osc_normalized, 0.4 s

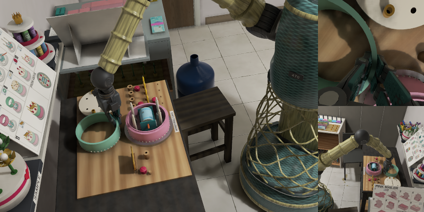R 740 -525 52, -1 0 -100, -97 26 1, 10. Camera 1337 366 1104, -50 -52 -69, -64 76 -11

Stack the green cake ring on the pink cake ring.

[-0.077, 0.090, 0.410, 0.006, 0.000, -0.131, 1.00]
